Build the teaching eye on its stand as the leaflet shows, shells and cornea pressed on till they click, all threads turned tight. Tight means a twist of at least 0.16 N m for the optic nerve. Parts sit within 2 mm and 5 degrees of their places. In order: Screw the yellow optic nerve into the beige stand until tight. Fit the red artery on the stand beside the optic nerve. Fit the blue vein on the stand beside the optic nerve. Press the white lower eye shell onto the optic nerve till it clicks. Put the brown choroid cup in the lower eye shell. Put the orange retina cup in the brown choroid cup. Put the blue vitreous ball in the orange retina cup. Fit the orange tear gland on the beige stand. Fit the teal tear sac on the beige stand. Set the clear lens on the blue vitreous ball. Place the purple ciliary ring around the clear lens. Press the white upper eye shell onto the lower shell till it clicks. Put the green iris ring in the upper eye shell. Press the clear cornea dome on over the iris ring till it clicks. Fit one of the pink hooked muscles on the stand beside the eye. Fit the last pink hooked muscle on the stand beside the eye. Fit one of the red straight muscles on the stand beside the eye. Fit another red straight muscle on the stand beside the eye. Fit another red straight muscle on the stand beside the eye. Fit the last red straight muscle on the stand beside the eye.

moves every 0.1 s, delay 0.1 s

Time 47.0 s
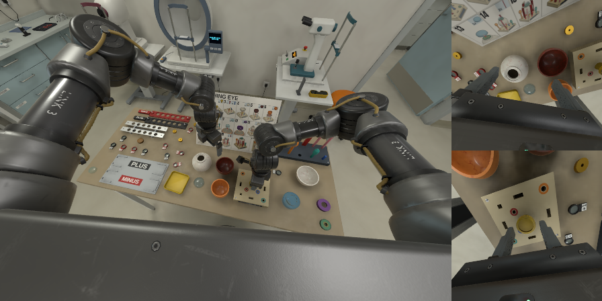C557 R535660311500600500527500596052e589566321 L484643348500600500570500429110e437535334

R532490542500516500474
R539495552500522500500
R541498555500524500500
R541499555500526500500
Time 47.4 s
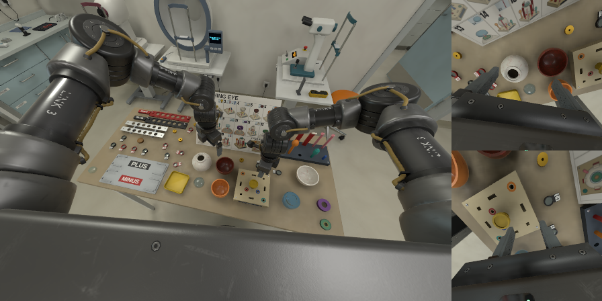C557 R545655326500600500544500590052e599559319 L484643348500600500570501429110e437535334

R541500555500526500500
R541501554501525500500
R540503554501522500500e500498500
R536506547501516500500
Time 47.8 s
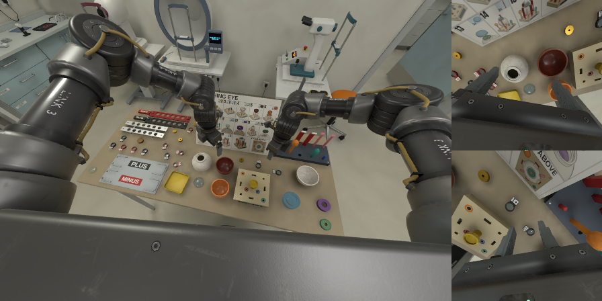C557 R561655347500600499571501570039e605558317 L484643348500600500570501429110e437535334

R530508540501509500500
R520511525
R510511513501501499500
R503508503
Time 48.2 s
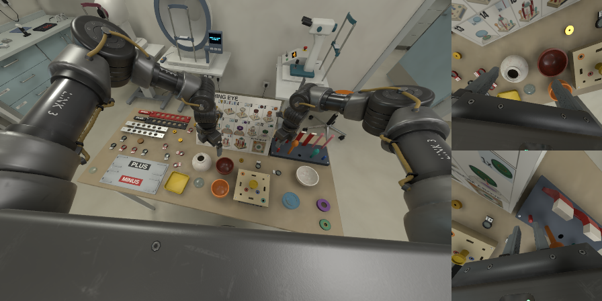C557 R572658362499600500581501558026e602560318 L483644348500600500570501429110e437536334

hold
R499501500
hold
hold
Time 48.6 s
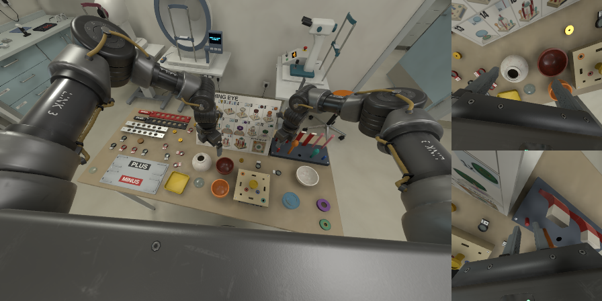C557 R573660363500600500582500558026e602561318 L484644348500600500570501429110e437536334

R500506499
R500512498
R500521498
R500525499
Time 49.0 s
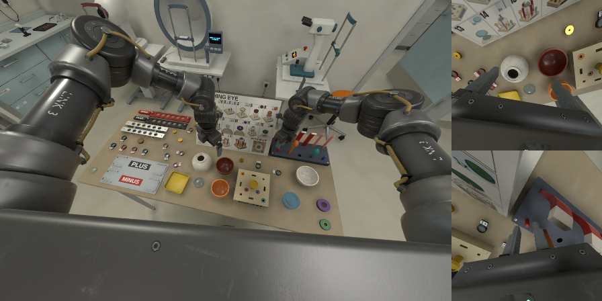C557 R573663363500600500582500558026e601563318 L484644348500600500570501429110e437536334

R500522500
R500515500500500500482
R500507500
hold
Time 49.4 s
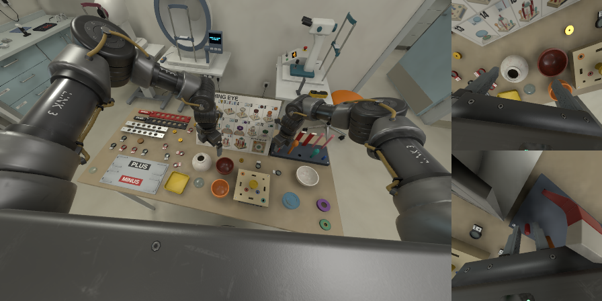C557 R573670363500600500582500558026e598568317 L483644348500600500570501429110e437536334

hold
hold
hold
R500498500500500500496
R500491500
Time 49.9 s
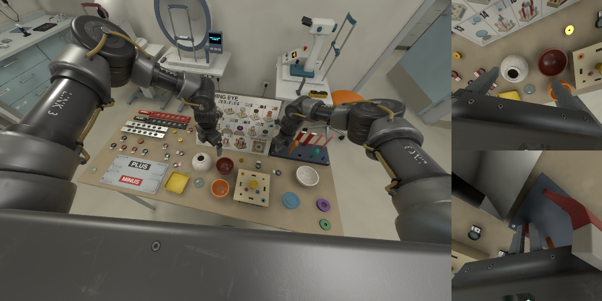C557 R573671363500600500582500558011e598569318 L483644348500600500570501429110e437536334

R500482500
R499470499
R496462495499498500504e512473501
R485460484499491500500e514470499
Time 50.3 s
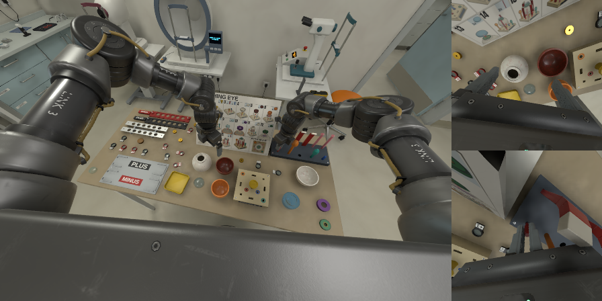C557 R573666363500600500582500558011e600565317 L483644348500600500570500429110e437536334

R473467469499481500500e513475498
R463475457500468500500e507480500
R458482451500458500500
R455487448499452500500
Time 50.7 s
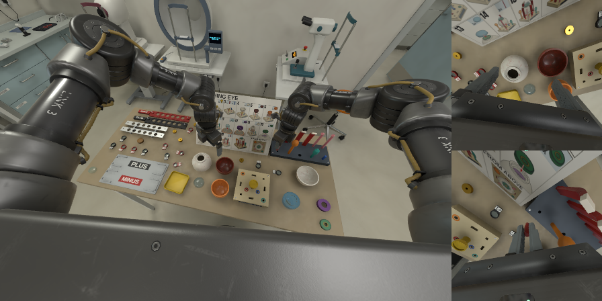C557 R565652353500600501567500574011e605555317 L483643348500600500570500429110e437535334

R454490447499450500500
R453493446499449500500
R453494446499451500500e468494512
R454497445499456500500e461496513
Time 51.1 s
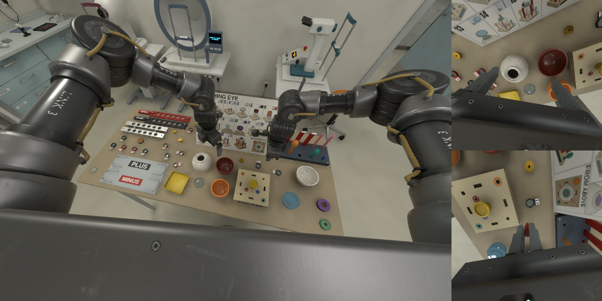C557 R548648334500600501509499600011e600552320 L483643348500600500570500429110e437536334

R455500446499463500500
R461509452499476500500
R469520462500488501500
R480533474
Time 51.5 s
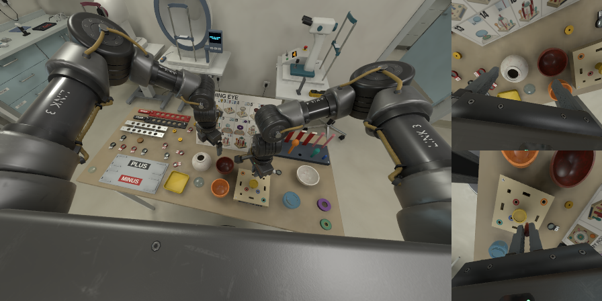C557 R532647314500600500460500592011e585551324 L484642348500600500570500429110e437535334

R489540485
R496534494500500500500
R499522498
R499509500
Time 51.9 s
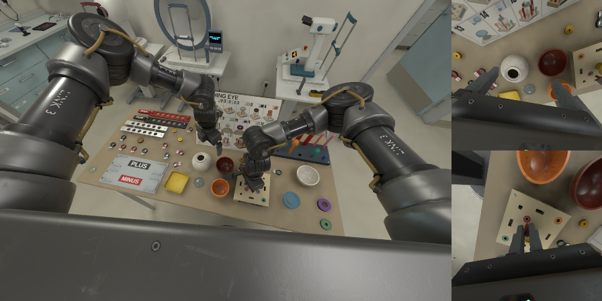C557 R526660306500600500457500590011e578564323 L483642348500600500570501429110e437535334

hold
hold
hold
R501500500
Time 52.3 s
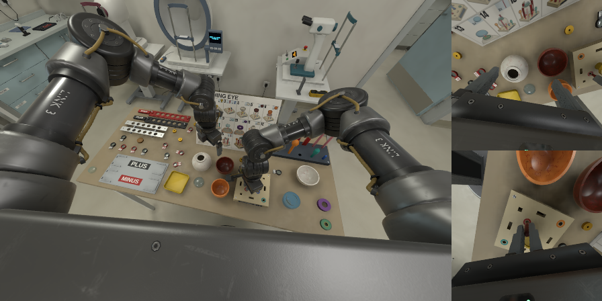C557 R526662306500600500457500590011e577566323 L484642348500600500570501429110e437535334

R500501500
R500503499
R499505499
R499506499
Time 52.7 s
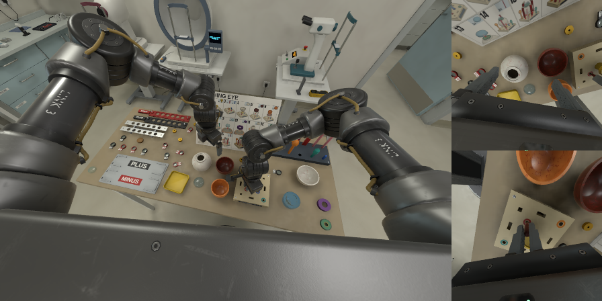C557 R526663306500600500457500590011e577566323 L484642348500600500570501429110e437535334

R500506500
R500506500
R500507500
R500507500
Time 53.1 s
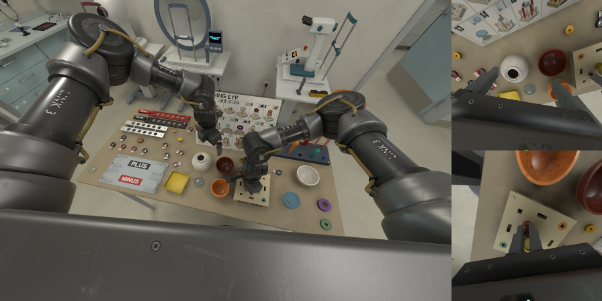C557 R526665306500600500457500590011e577568322 L484642348500600500570500429110e437535334

R500506500
R500505500
R500504499
hold
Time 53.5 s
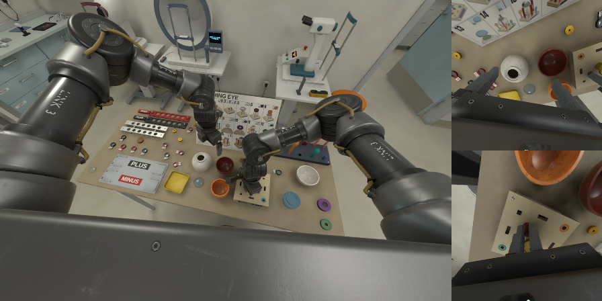C557 R526668306500600500457500590011e577570322 L484642348500600500570500429110e437535334

hold
hold
R500500500500500500510
hold
hold
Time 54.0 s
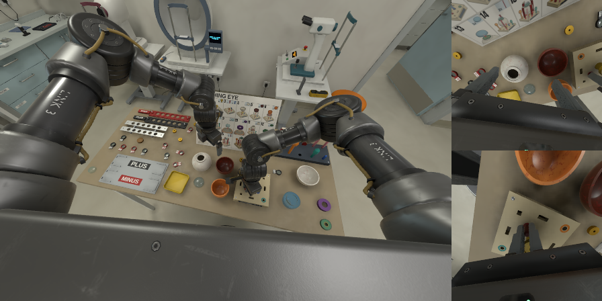C557 R526668306500600500457500590013e577570322 L484642348500600500570500429110e437535334

hold
R500496500
R500488500e499487503
R504478503
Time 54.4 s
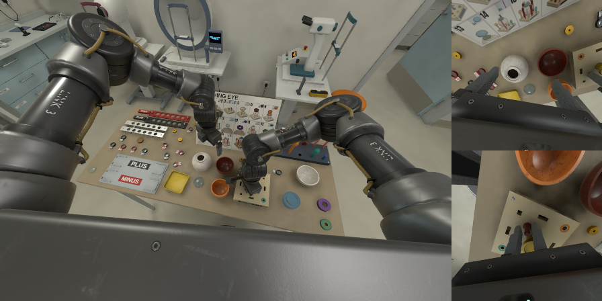C557 R526667306500600500457500590021e577570322 L484642348500600500570500429110e437535334

R511469508
R526469515500503500500
R542473520499507500500
R556482523499513500505
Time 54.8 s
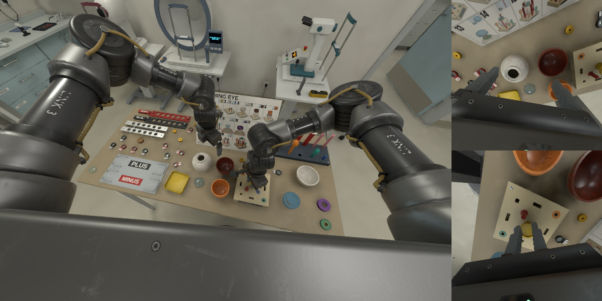C557 R532657310500600500459499591021e582561323 L484643348500600500570500429110e438535334

R562488525500520500500
R564493524500526500500e560486478
R563495524500530500500
R563497524500533500500
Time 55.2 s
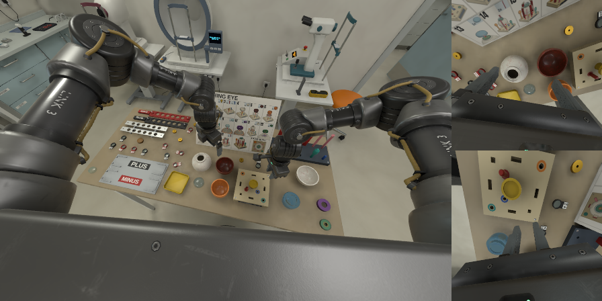C557 R554653319499600500485500599026e605555317 L483643348500600500570501429110e437535334

R563498524500533499500
R564499523500533499500
R564500523500533500500
R565501523500533500500e532497473
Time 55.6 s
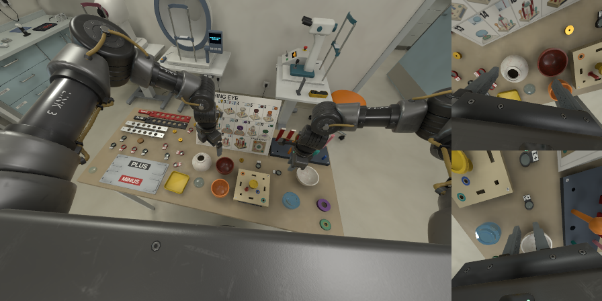C557 R578652328500600500528500596026e624552307 L483643348500600500570500429110e437535334

R564502524500532500500e524496479
R563502524500528499500
R562504524500522499500
R563504525500514500500
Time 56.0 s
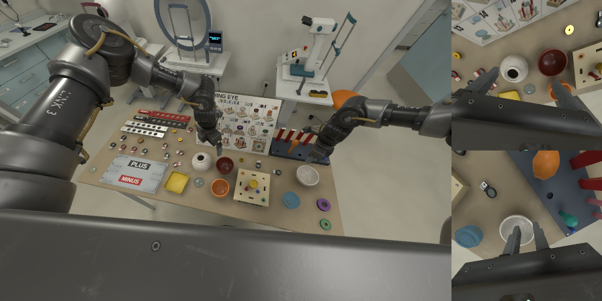C557 R603652338500600499564501577026e634551298 L483643348500600500570501429110e437535334

R563507524500507500500
R558509522
R549511519
R535512515501500499500
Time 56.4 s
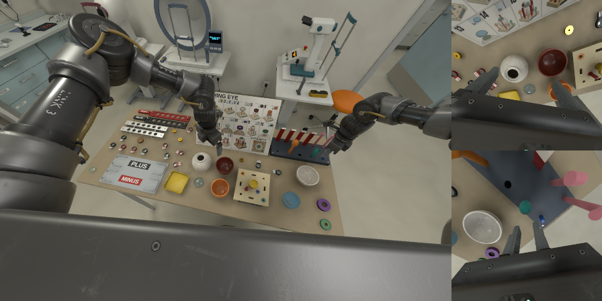C557 R626655347499600499571501570026e636553296 L483643348500600500570501429110e437535334

R520512509
R507509504
R501505501
hold
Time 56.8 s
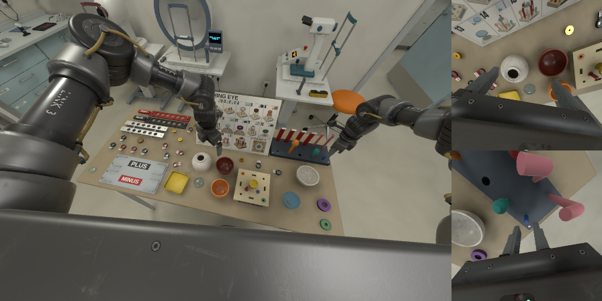C557 R633659350500600500571501570026e634557298 L483643348500600500570501429110e437535334

R500500499
hold
R500501500
R499506500e497502503
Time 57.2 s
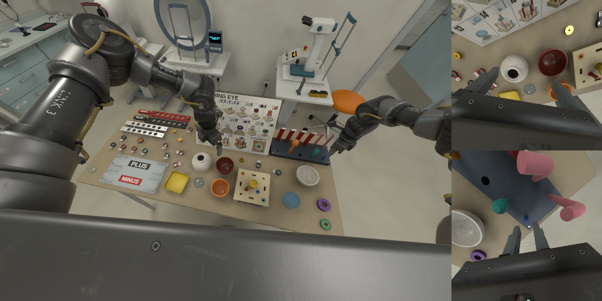C557 R633660350500600500571500570026e634557298 L483643348500600500570501429110e437535334

R499512500e495505503
R499520499e493511504
R500525499
R500522500
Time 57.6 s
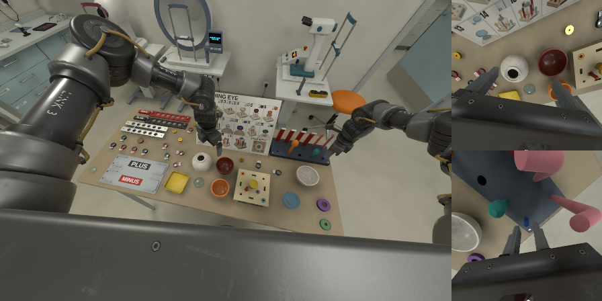C557 R633666350500600500571500570026e632560299 L484643348500600500570501429110e437535334

R500515500500500500482
R500506500
hold
hold
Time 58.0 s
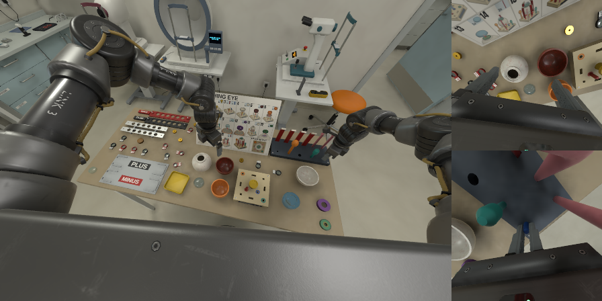C557 R633671350500600500571500570011e629564300 L483643348500600500570501429110e437536334

R500498500
R500492500500500500496
R500484500500500500504
R499475500
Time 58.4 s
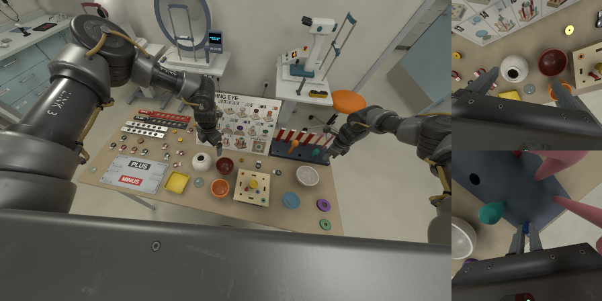C557 R633669350500600500571500570011e630564300 L483643348500600500570501429110e437535334

R497470497
R485472491
R471479483
R455487476e511489491
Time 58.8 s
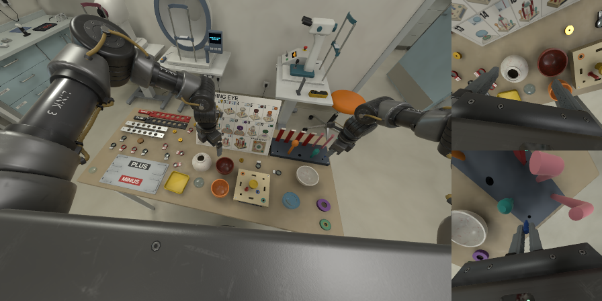C557 R630659348500600500571500570011e634557297 L483643348500600500570500429110e437536334

R446492472e507491493
R441495470
R441496470
R441497470
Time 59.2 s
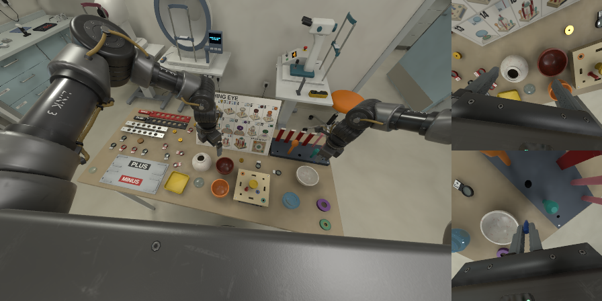C557 R610656337500600500571500570011e638553294 L483643348500600500570501429110e437536334

R441498470
R440499471e482505518
R440500471e477506522
R440500471e471508525
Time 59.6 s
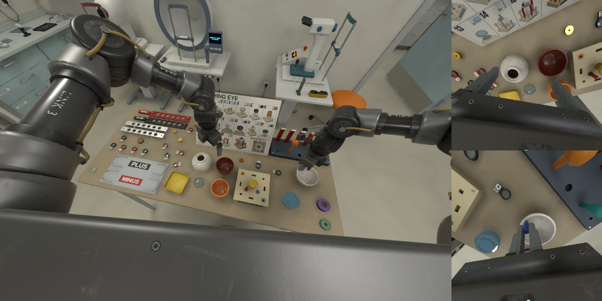C557 R588655326500600500571500570011e634555298 L483643348500600500570501429110e437535334

R439501471e466510527
R440502471e460511529
R440504472e452513530
R440506472
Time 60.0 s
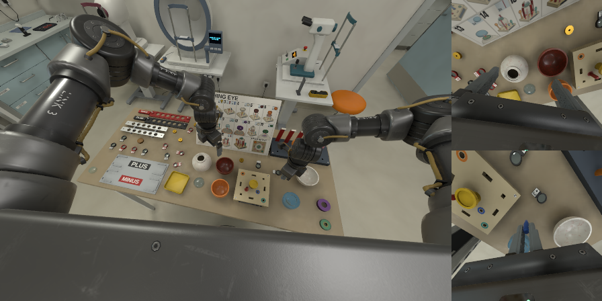C557 R565655315500600500571500570011e621558308 L483643348500600500570501429110e437535334

R442508474
R450512477
R461515482
R477515489
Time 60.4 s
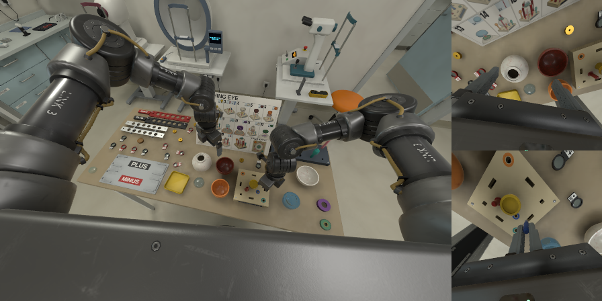C557 R545659305500600500571500570011e601565317 L484643348500600500570500429110e437535334

R489512495
R498508498
hold
hold
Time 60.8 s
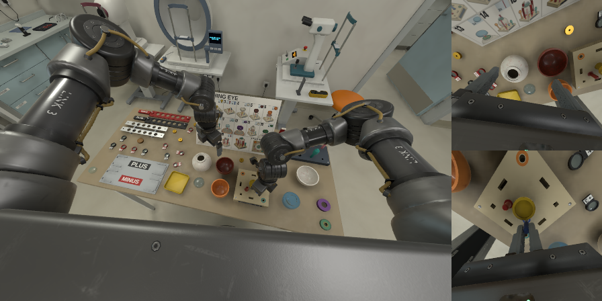C557 R540663303500600500571500571011e594571319 L483643348500600500570501429110e437535334

hold
hold
R500502500
R500504500
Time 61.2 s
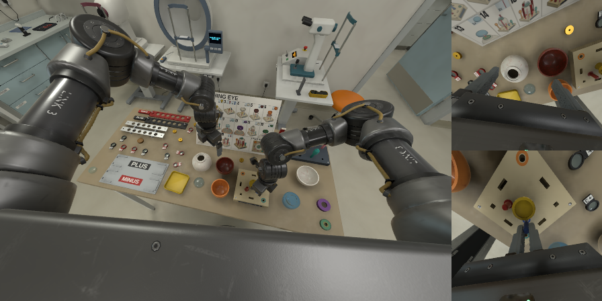C557 R540663303500600500571500570011e594571318 L484643348500600500570500429110e437535334

R500506500
R500506500
R500506500
R501506500
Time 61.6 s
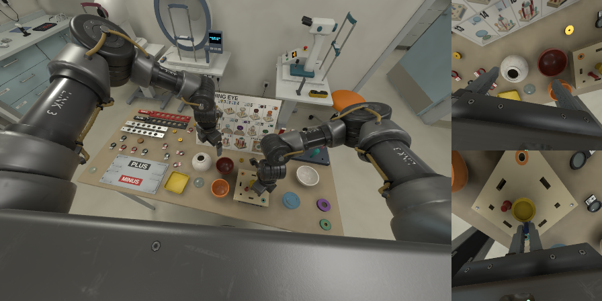C557 R540666303500600500571500570011e594572318 L484643348500600500570501429110e437535334

R500506500
R500506499
R500505499
R500504499
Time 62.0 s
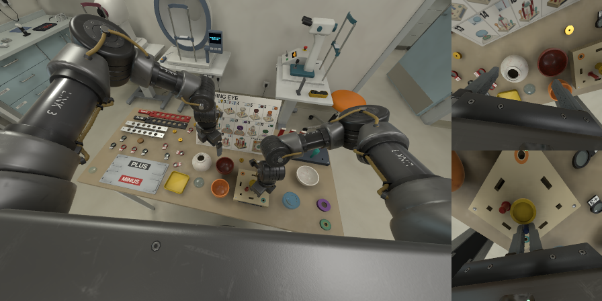C557 R540668303500600500571500570011e594574317 L483643348500600500570501429110e437535334

R500503500
hold
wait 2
R501500500500500500510
hold
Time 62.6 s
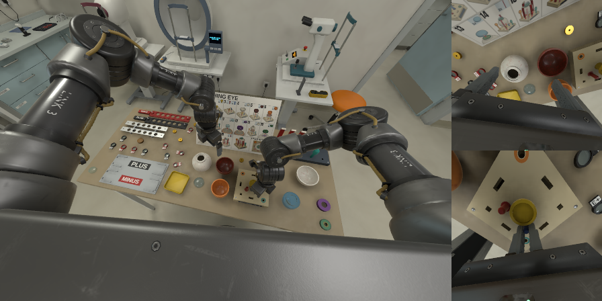C557 R540669303500600500571500571011e594575317 L484643348500600500570501429110e437535334

hold
hold
R500495500
R500487499
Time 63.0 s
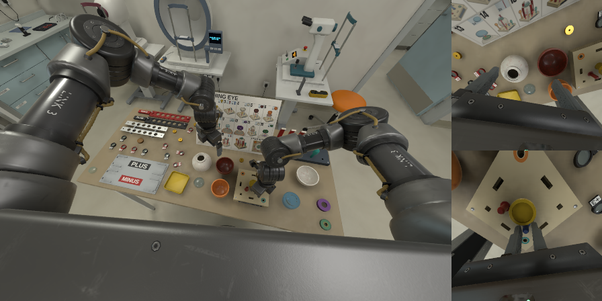C557 R540669303500600500571500571021e594575317 L484643348500600500570501429110e437535334

R503478499e502481505
R510473499e508473505
R526474503e521465501
R544481508e542467491
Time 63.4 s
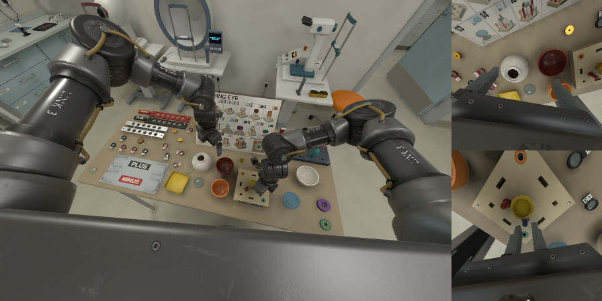C557 R542662303500600500571500571021e595569318 L484643348500600500570500429110e437535334

R558490514500500500540e558475479
R566497518500500500540e566483469
R568500520500500500540e563486464
R567501522500500500540
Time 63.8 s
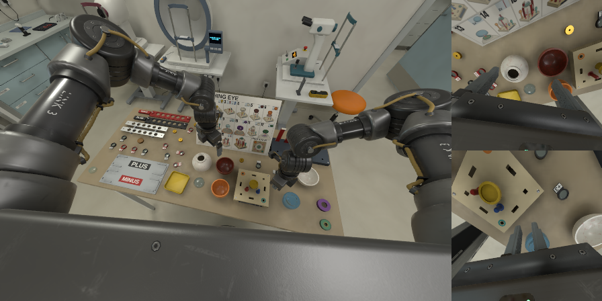C557 R561657308500600500571500571028e614559312 L484643348500600500570500429110e437536334

R565500524500500500540
R564501525500500500540
R560502525500500500539
R552505524
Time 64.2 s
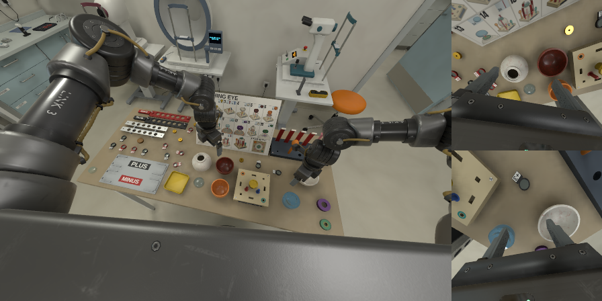C557 R586657317500600500571501571085e634555298 L484643348500600500570501429110e437535334

R537507518e509497490
R521510511
R508508505501500499500
R501505501
